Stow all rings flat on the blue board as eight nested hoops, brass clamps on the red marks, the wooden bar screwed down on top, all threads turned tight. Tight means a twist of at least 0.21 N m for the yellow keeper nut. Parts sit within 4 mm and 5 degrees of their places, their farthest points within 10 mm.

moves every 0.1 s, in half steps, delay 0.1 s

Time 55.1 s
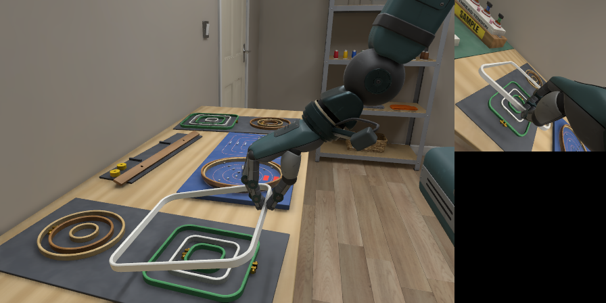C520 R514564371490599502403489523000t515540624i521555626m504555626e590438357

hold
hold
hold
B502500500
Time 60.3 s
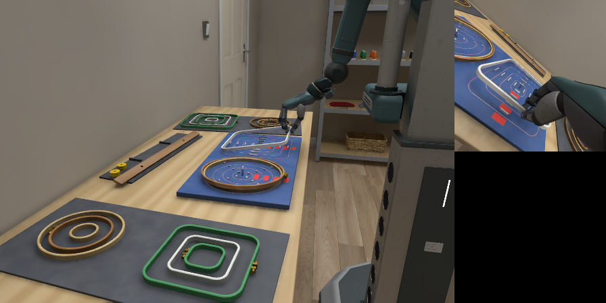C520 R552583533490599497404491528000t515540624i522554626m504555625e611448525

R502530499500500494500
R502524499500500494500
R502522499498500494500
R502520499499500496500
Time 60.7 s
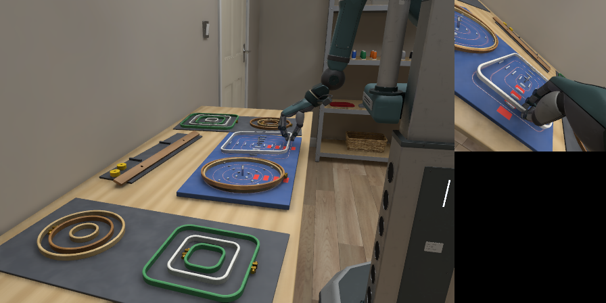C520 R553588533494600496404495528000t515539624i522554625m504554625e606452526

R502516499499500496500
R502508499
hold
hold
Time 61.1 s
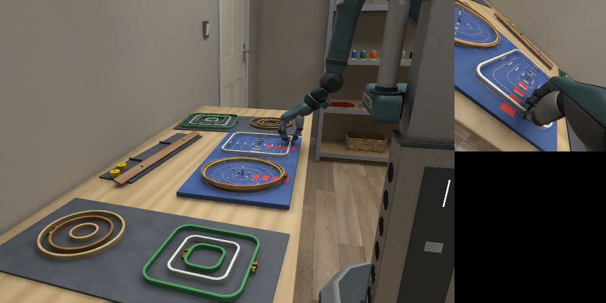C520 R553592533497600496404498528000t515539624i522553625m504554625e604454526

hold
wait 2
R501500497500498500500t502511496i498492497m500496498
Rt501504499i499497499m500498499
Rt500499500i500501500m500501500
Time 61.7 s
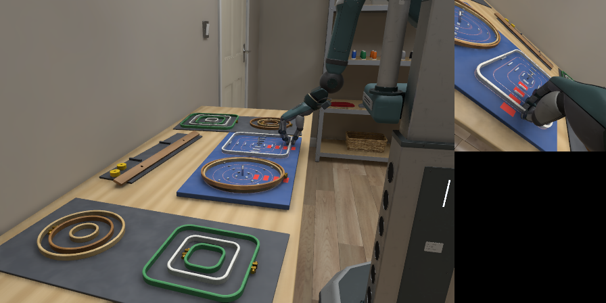C520 R553592533497600496404498527000t515539624i522554625m504554625e604454526

Rt500497500i501503500m500503500
Rt500495500i501505500m500505500
R500500500500500500500t500495500i500506500m500506500
Rt500497500m500504500
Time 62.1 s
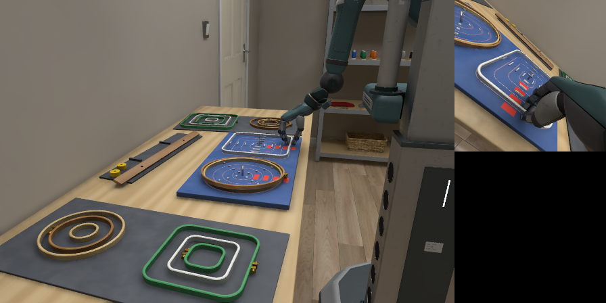C520 R553592533497600496404498527005t515536625i522556625m504556625e604454526

Ri499502500
R500498500
R500486500
R500470500
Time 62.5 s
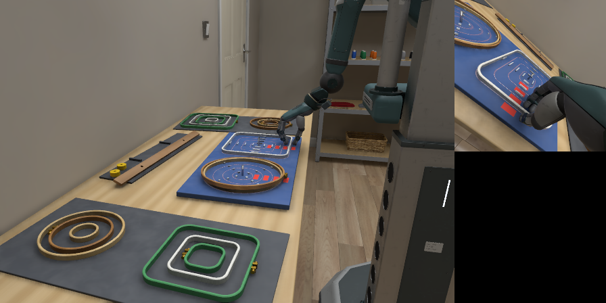C520 R553592533497600496404498527013t515533625i522561625m504561625e604454526

R500454500
R498444501t500496500i500504500m500504500
R486452501
R465468503499498498500
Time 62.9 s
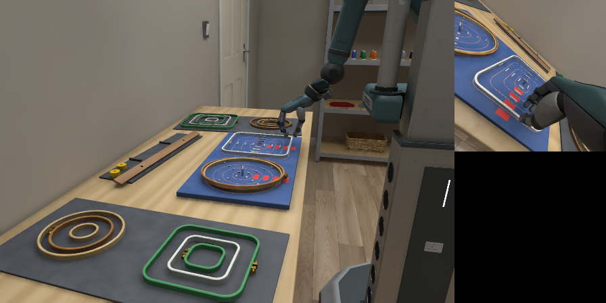C520 R553583533497600496404498527015t515532625i521562625m504562625e611448525

R436484506501496497500
R410492507501494497500
R398496507501494497500
R393494507501492497500
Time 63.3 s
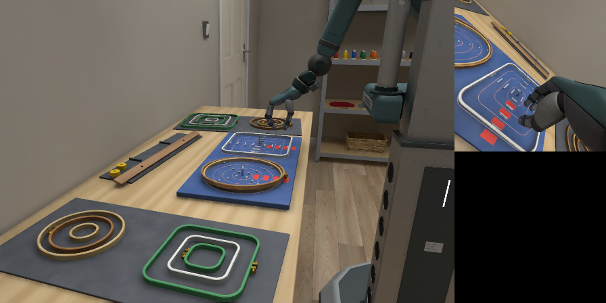C520 R543578534498600496403499525021t515529625i521565625m504565625e611448524

R393494505503492497500
R390494504502494499500
R392494503502494499500
R391494501502494499500
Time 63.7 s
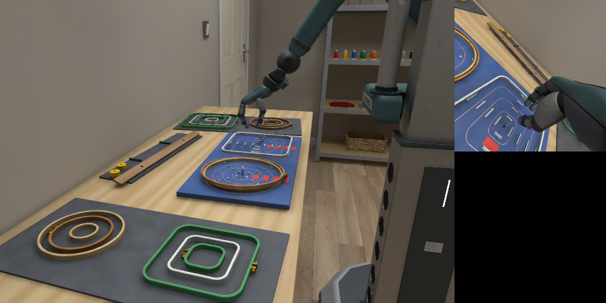C520 R517577535501600498402502520021t515529625i521565625m504565625e601456524

R395494500502494499500
R406496500502494499500
R431496499502496499500
R457498500
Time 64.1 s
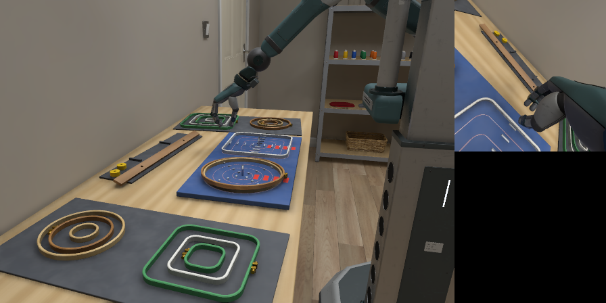C520 R495576535504600499401504515021t515529625i521565625m504565625e591468524

R480498499
R494498500501500502500
R500498500
hold
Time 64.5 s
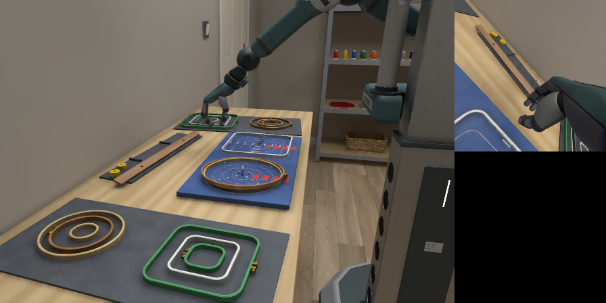C520 R489576535504600499401504514021t515529625i521565625m504565625e588472524

hold
hold
R501500502 B503500501
B511500500
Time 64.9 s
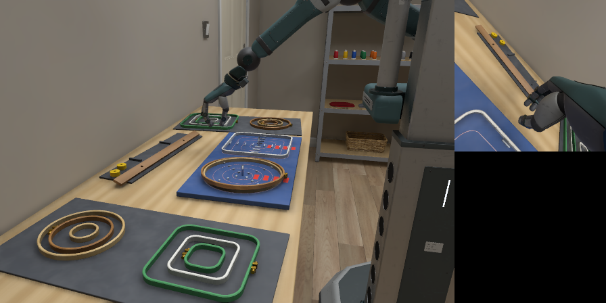C520 R489576535503600500401503514021t515529625i521565625m504565625e588472524

B522500499
B534500498
B544500497
B552500497
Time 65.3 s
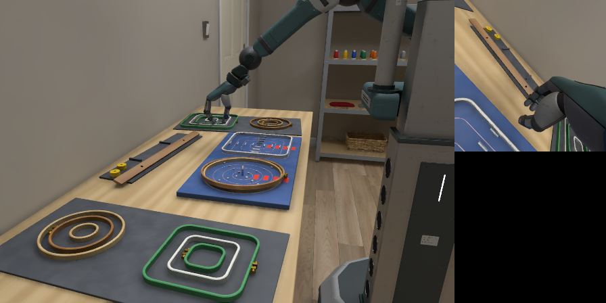C520 R492576546503600500401503515021t515529625i521565625m504565625e590472533

B558500496
B563500496
B566500496
B567500496
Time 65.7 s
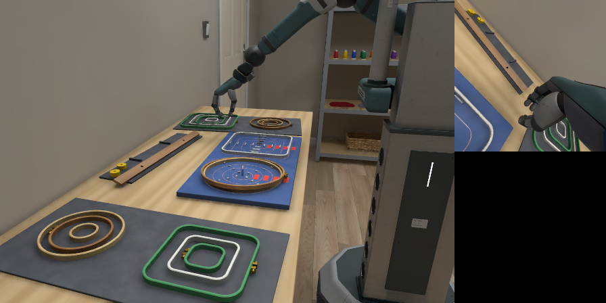C520 R498576573503600500401503516021t515529625i521565625m504565625e596472557

B565500496
B561500496
B555500496
B547500497
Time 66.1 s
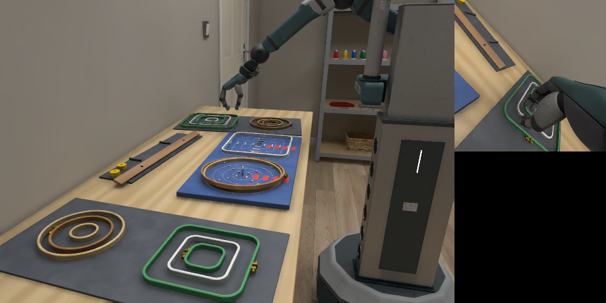C520 R504576601503600499401503517021t515529625i521565625m504565625e603472585

B538500497
B527500498
B515500499
hold
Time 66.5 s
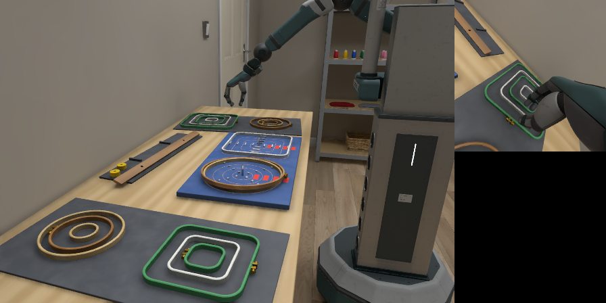C520 R508576617503600499402503517021t515529625i521565625m504565625e607472602

hold
hold
hold
hold
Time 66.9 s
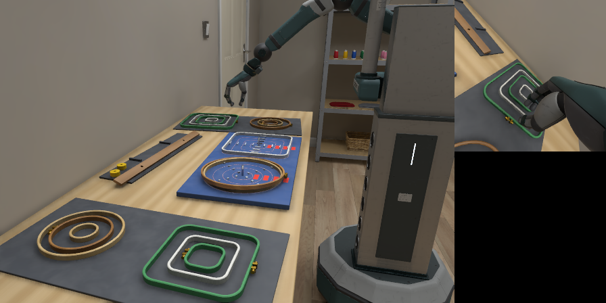C520 R508576617503600499402503517021t515529625i521565625m504565625e607472604

hold
hold
hold
hold
R502514499
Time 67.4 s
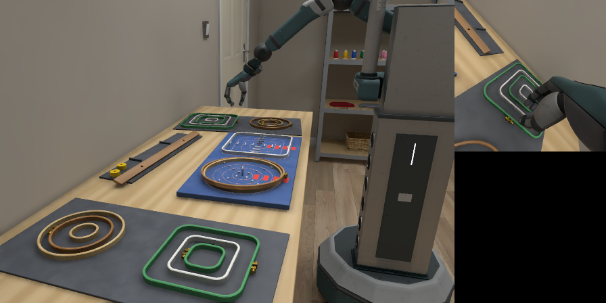C520 R508576617503600499402503517021t515529625i521565625m504565625e607472604

R501532497
R500554496
R500568496499500503500
R500564496
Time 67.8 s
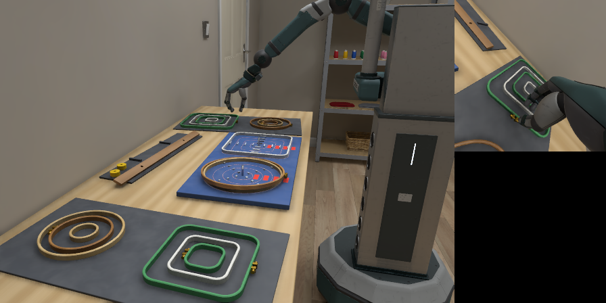C520 R509584616503600499402503517021t515529625i521565625m504565625e605476604

R501552497
R500534500
R500522500
R500510500
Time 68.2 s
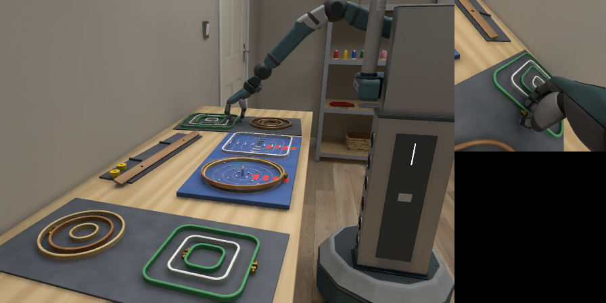C520 R508594616502600499402502517021t515529625i521565625m504565625e602482604

R502506499500500500500
R502506499
Rt500507500i500495500m500497501
hold
Rt500507500i500495500m500496501
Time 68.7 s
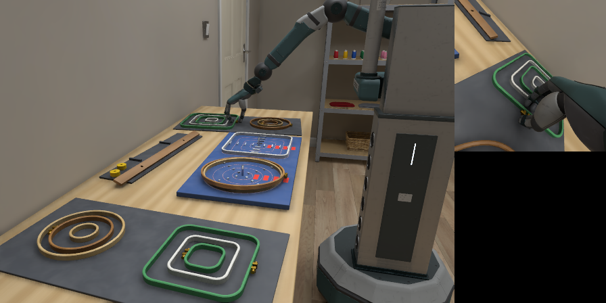C520 R508594616501600499402501517019t515530625i521564626m504564625e602483604

Rt500501500i500494500m500495500
Ri500494500m500494500
Rt500503499i500498499m500499499
Rt501510497i499496498m500499499
